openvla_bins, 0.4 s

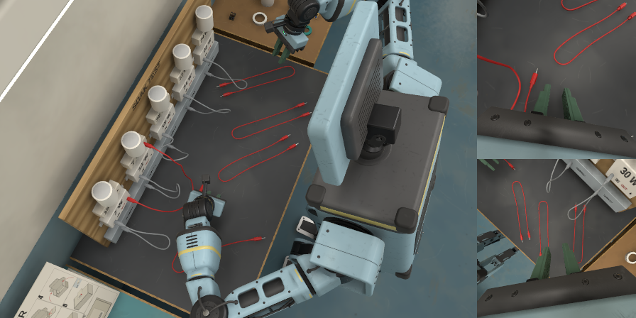R 130 -330 1374, -25 49 83, -55 -78 30, 24. L -85 125 1441, 16 -14 98, 94 33 -10, 24. Base. Camera 1446, 1 -36 -93

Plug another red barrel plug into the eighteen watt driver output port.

128 128 128 128 128 128 56 92 119 145 128 131 135 56 128 128 128
